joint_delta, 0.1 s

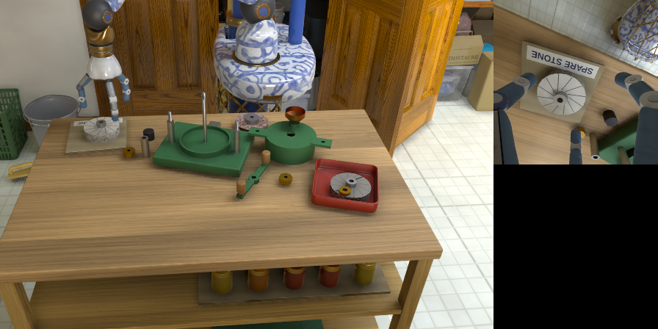R joints 76 43 33 85 -26 56 -120, 373 -442 77, 4 -3 -100, 13 99 -3, 119, tips 0 -67 146, 59 34 147, -58 34 147. Torso joints 523. Base. Camera 1601 -176 761, -80 8 -59, 8 100 2

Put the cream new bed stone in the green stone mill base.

R496508496499496493503501t500500500i500500500m500500500 B500500500
